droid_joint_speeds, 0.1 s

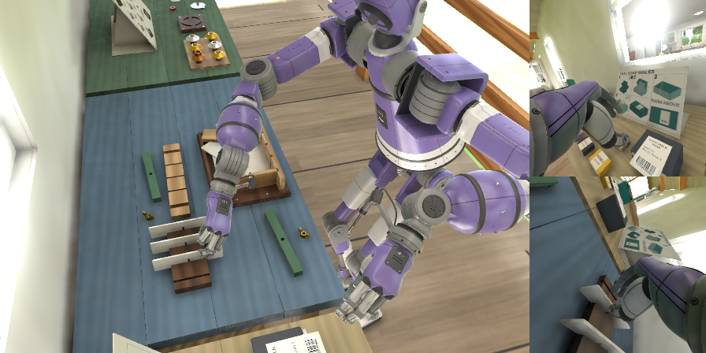R joints 98 1 -95 60 53 -27 -13, 637 169 48, 58 0 -81, 16 98 11, 20, tips 15 29 124, 24 65 125, 7 65 125, -10 40 64. L joints 121 108 -98 120 34 -47 89, 458 528 226, 56 0 -83, -58 -71 -39, 40, tips 15 -19 125, 23 -74 125, 6 -74 125, -10 -40 66. Torso joints 455. Base. Camera 749 875 946, -26 -68 -69, -93 37 0

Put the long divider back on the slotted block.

[0.02, 0.02, 0.01, 0.04, -0.01, -0.03, 0.02, 0.78, 0.000, 0.000, 0.000, 0.000, 0.000, 0.000, 0.000, 0.000, 0.000, 0.000, 0.000, 0.000, 0.00, 0.00, 0.00, 0.00, 0.00, 0.00, 0.00, 0.59, 0.000, 0.000, 0.000, 0.000, 0.000, 0.000, 0.000, 0.000, 0.000, 0.000, 0.000, 0.000, -0.001, 0.000, 0.000, 0.00]
